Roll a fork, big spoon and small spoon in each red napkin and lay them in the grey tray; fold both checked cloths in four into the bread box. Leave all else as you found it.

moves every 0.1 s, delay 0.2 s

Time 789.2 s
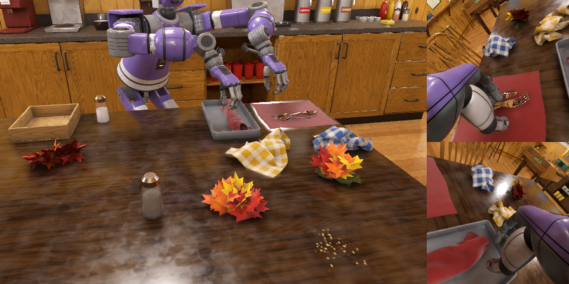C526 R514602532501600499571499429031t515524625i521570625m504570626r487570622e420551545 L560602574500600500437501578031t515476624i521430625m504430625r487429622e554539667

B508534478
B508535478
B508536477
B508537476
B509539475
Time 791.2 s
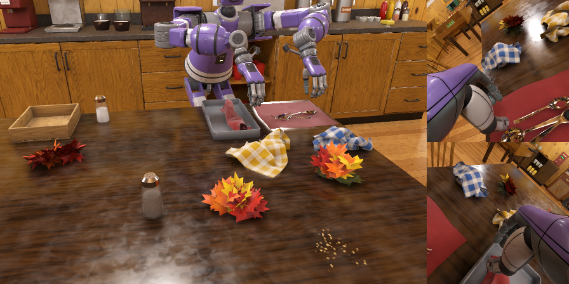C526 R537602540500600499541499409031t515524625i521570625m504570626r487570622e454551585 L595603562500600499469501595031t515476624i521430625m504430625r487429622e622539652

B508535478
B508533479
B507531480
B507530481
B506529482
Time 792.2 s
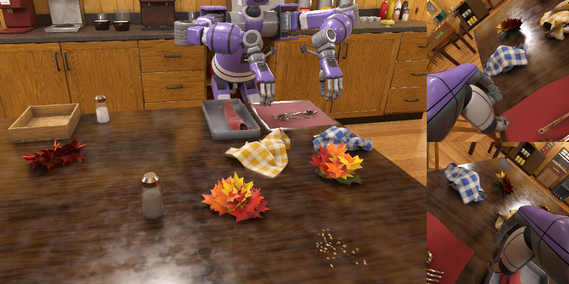C526 R547602540500600499527499404031t515524625i521570625m504570626r487570622e471551598 L608602554500600499483501599031t515476624i521430625m504430625r487429622e648539638

B504517489
B503515491
B503512492
B502509494
B501507495
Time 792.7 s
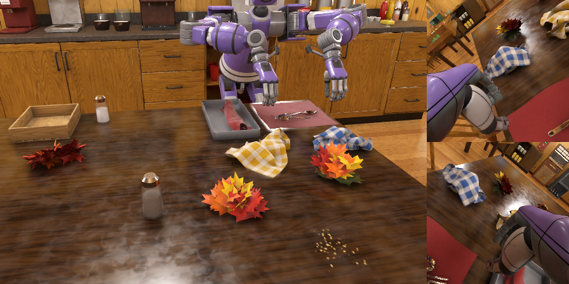C526 R550602540500600499523499403031t515524625i521570625m504570626r487570622e477551601 L611603552500600499487501599031t515476624i521430625m504430625r487429622e655539634

B501505497
hold
hold
hold
hold
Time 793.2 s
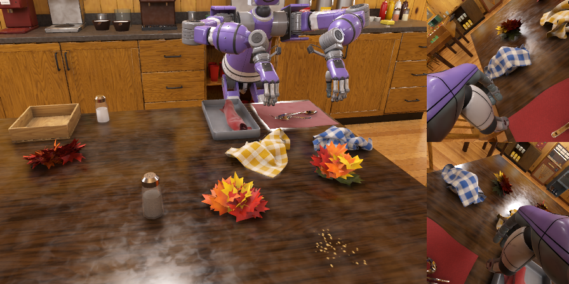C526 R551602540500600499522499402031t515524625i521570625m504570626r487570622e479551602 L612602551500600499489501599031t515476624i521430625m504430625r487429622e657539632

hold
hold
R501503500 L501503500
R502507500 L502507499
R504513500 L503513499
R505519500 L504519498
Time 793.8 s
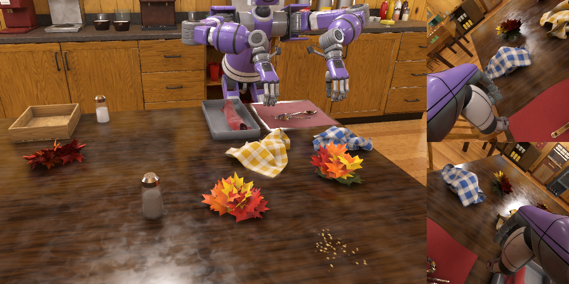C526 R551603540500600499522499402031t515524625i521570625m504570626r487570622e479551602 L612603551500600499489501599031t515476624i521430625m504430625r487429622e657539632

R507524500 L506524498
R508526500 L507526497
R507525501 L506525497
R505523500 L505523498e498510497
R503519500 L503518499e498505498
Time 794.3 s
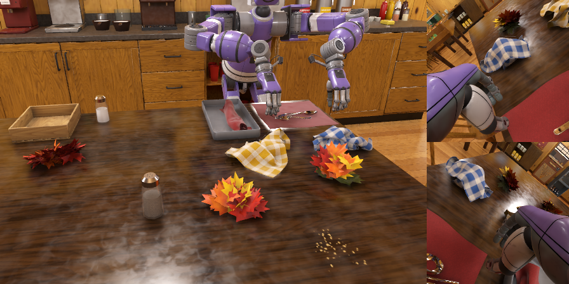C526 R554613540500600499522499402031t515524625i521570625m504570626r487570622e482556601 L614613550500600499488501599031t515476624i521430625m504430625r487429622e657545631

R502515500 L501515500
R501512500 L500513500
R500509500 L500510500
R499506500 L500506500
R500504500 L500503500
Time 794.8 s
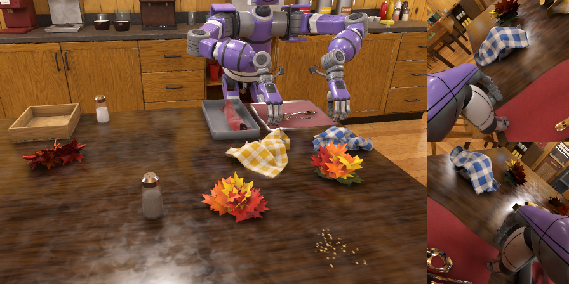C526 R555622540500600499522499402031t515524625i521570625m504570626r487570622e484561601 L616622549500600499489501599031t515476624i521430625m504430625r487429622e657549630

R500502500
L500501500
hold
hold
R500500500
R500501500 L500501500
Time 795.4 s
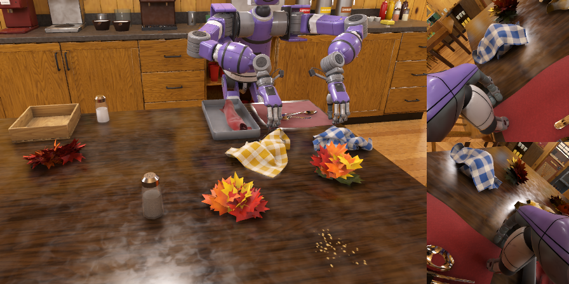C526 R555624540500600499522499402031t515524625i521570625m504570626r487570622e484562601 L616624549500600499488501599031t515476624i521430625m504430625r487429622e656550630

R500503500 L500503500
R500504500 L500504500
R500503500 L500503500
R500502500 L500502500
Re500497499
hold
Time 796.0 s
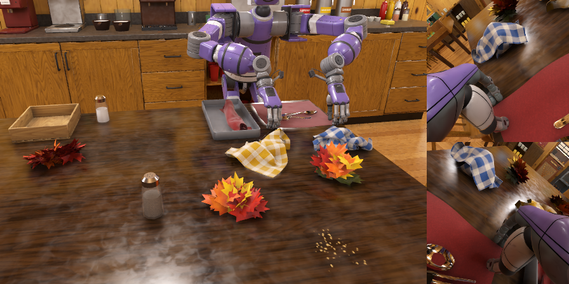C526 R555625540500600499522499402031t515524625i521570625m504570626r487570622e484563601 L616626549500600499488501599031t515476624i521430625m504430625r487429622e656551630

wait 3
R500502500 L501502500
R500503500t500499500 L501503500t501501500
L500504500
R500504500t500501500m500499500r500498500 L500504500t500499500i500502500m500502500r500502500
Ri500498500 Lt500495500m500501500r500506500
Rt500502500 Lt501487498i500506499m500503499
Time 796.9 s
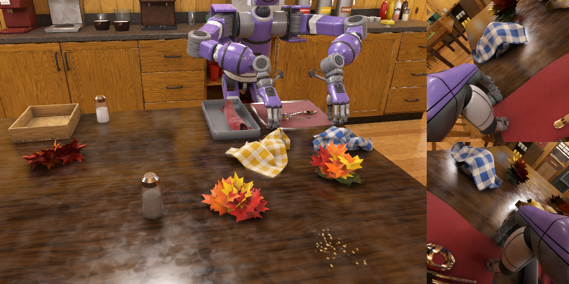C526 R555626540500600499522499402031t515524624i521570625m504569626r487570622e484562600 L616626549500600499488501599031t515476624i521430625m504430625r487430622e656551630

Ri500499500m500499500r500498500 Lt502480495i500510497m500505498
Rt501506499i500497499m500497499r500494500 L501505499t500502500i500499500m500501500r500497500
Rt501508498i500496499 Lt500510502m500499501
R500501499 L500500500t499515504i500493503m500497502
R500500499t500505499m500498500 Lt499512503i500494502
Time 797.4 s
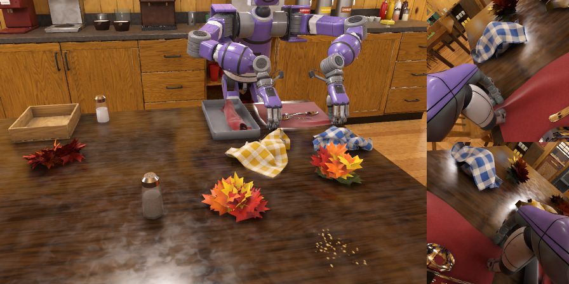C526 R555626540500600499522499402025t515526624i521567625m504567625r487565622e484562600 L616626549500600499489501599015t516465622i521437624m504434624r487433622e656551630

Rr500499500 L500502500t499510502i500496501
hold
Rt500501500i500499500m500499500r500498500 Li500501500
Rt500500501 Lt500504500i500502499
Rt500499501i500500501
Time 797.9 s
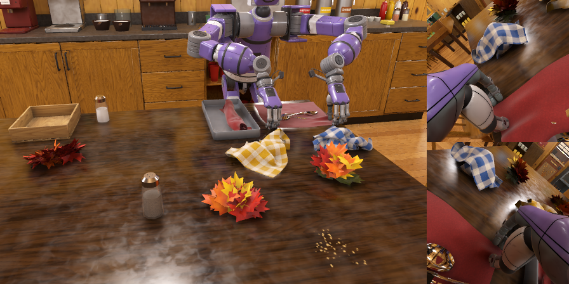C526 R555626540500600499522499402017t515532623i521564624m504565625r487562622e484562600 L616625549500600499488501599032t514477625i521429626m504432626r487431622e656551630

Rt500498501r500499500 Lt501503500
Rt500501500i500499500m500498500r500498500 Lt501498500i500503500m500504499r500503500
Rt501508498i500494498m500496499 Lt501494500i500504500m500506499r500505500
Rt501516495i499490497m500494498 Li500504500m500506500r500505500
Rt502517494i499490497m500494498r500499500 Lt501494500i500505500m500505500r500505500
Rt501512496m500495499r500499500 Lt500494499i500504500m500505500r500505500
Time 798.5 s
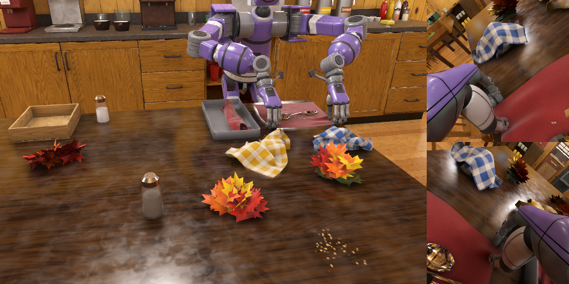C526 R555626540500600499522499402016t515532624i521563625m504563625r488560622e484562600 L616626549500600499488501599029t515477625i521433625m504433625r487433622e656551630

Ri500495499r500498500 Lt500494500i500505500m500505500r500505500
Rt499491505i501502502m500500502r500495500 Lt500494500i500505500m500505500r500505500
Rt499492504m500499502r500495500 Lt500495500i500505500m500505500r500505500
Rt499495504i500500502m500498502r500495500 Lt500493500i500505500m500505500r500505500
Rt500501501i500498501m500496500r500494500 L500500500t501493500i500505500m500505500r500506500
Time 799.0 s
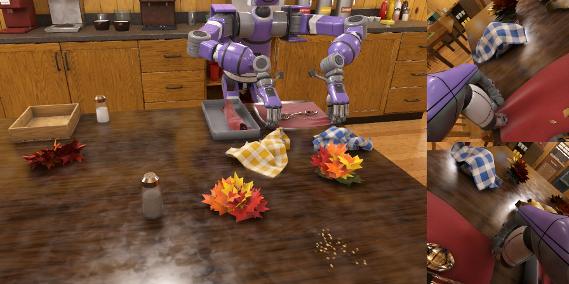C526 R555626540500600499522499402000t516545621i521556624m504556624r487557622e484562600 L616625549500600499488500599013t515470625i521440625m504442625r487442622e656551630

Rt500503500i500496500m500495500r500495500 Lt501493500i500506500m500505500r500506500
Rt500505500i500494500m500495500r500495500 L500501499t500493500i500506500m500506500r500506500
Rt500505500i500494500m500495500 Lt500493500i500507499m500505500r500505500
Rt500505500i500494499m500495500 Lt500490499i500506498
Rt500505500i500494498 Lt500488496i500507498m500504498
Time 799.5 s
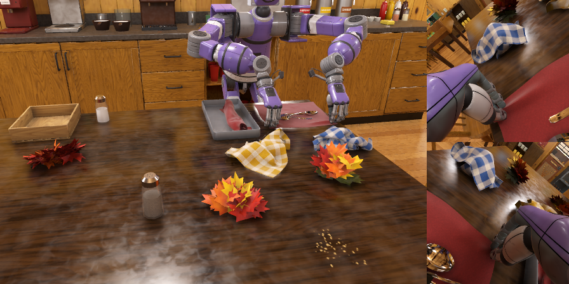C526 R555625540500600499522499402000t515541624i521554626m504551625r487548622e484562600 L615625549500600499488501599000t515463626i521447626m504449626r487450622e656551630

Rt501509496i499492497m500497498 Lt501479492i499511496m500507496
Rt502519493i499488496m501495497 Lt502470488i498516493m501510494
Rt503527489i498484493m501492496 Lt502474490m501509496
hold
Ri497485493
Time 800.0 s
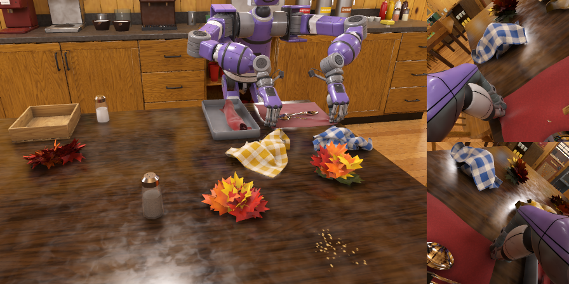C526 R555625540500600499522499402000t514542625i521549625m504548625r487547622e484562600 L615625549500600499489501599000t515457625i521451625m503452626r487453622e656551630

hold
L501501500
R500499500 L501500500
R500498500 L501499500
R499495500 L500497501
R500493500 L500495501
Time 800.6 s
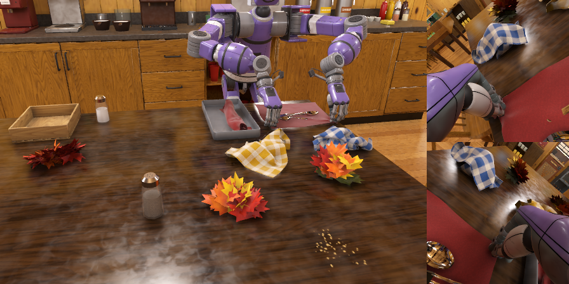C526 R555625540500600499522499402000t514546625i523550626m504547626r487547622e484562600 L616625549500600499489501599000t514457625i520450625m503452626r487453622e656551630

R500494500 L500494500
R500496500t503522491i496485494m501493496r500501500 L500495499t504477491m502507496r500499500
R500497500t502511496i497493497m500502499r499507500 Lt503489495i500505498m501499497r500493500
R500497500t501490500i497509500m500514500r500513501 L500498500t502508499i501491500m500489500r499487501
Rt501481501i497519501m500519499r499520500 L500498500t501520500i501487499m500481499r500481501
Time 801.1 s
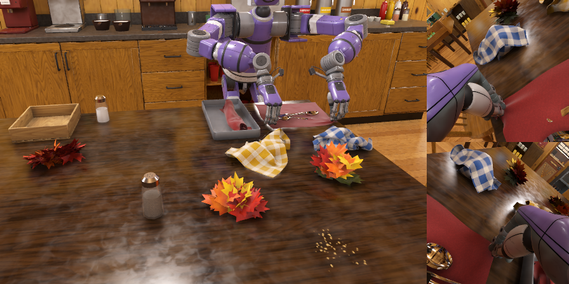C526 R555623540500600499522499402000t514546625i523550626m504548626r487547622e484561601 L616623549500600499488501599000t513456625i520450626m503452626r487453622e657550630

R500498500t502478501i499518500m500514500r500514500 L500497500t501521500i500484500m500481500r501487500
R500498500t501483500i499513500m500511500r501508499 Lt500515500i500487500r501493499
R500498500m500505500r501505500 L500498500t500506500m500495500r500494499
R499499500 L500498500
R500499500i500501500r500503500
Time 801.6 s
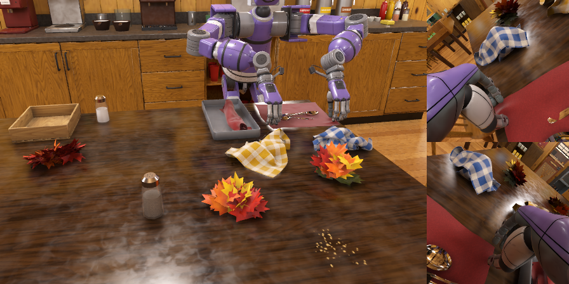C526 R555622540500600499522499402024t515528625i522568626m504567625r487567622e484560600 L616622549500600499488501599028t515475624i521433626m504431625r488434622e657549631

R500499500 L500499500
R500499500
Lt500499500
hold
hold
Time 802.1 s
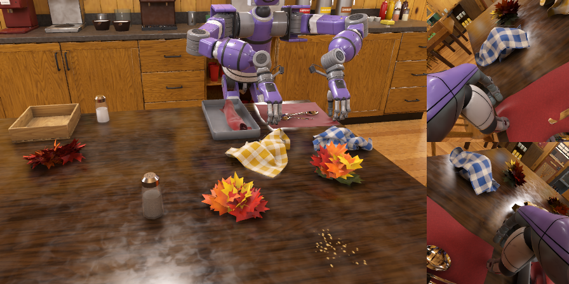C526 R555621540500600499522499402031t515524624i521570625m504570625r488570622e484560601 L616621549500600499489501599032t515477625i521430625m504430626r487430622e657549631

R501501500 L499501499
R502503500 L499503499
R503505500 L500505498
R503506501 L500506497
R504507501 L500506496
R504507501 L500506497
R502506500 L500506498
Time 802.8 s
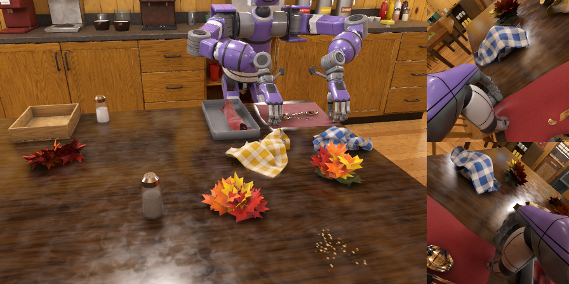C526 R556623540500600499522499402031t515524624i521570625m504570625r488570622e484561600 L615623548500600499488501599031t515476625i521430625m504430626r487430622e656550630

R501505500 L500506499
R500504500 L500504500
R500503500 L500503500
hold
hold
